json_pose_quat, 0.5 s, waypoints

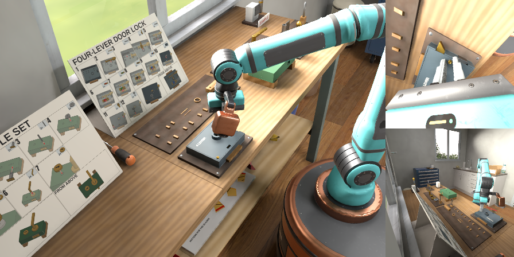R 374 400 907, 0 0 -100, -63 -78 0, 16. Camera -285 1117 1737, 57 -50 -65, -69 -72 -5
{"arm": {"position": [0.374, 0.400, 0.907], "rotation": [0.002, -0.943, 0.334, -0.001], "gripper": 0.016}}

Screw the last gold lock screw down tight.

{"arm": {"position": [0.374, 0.400, 0.908], "rotation": [0.003, -0.966, -0.259, 0.001]}}
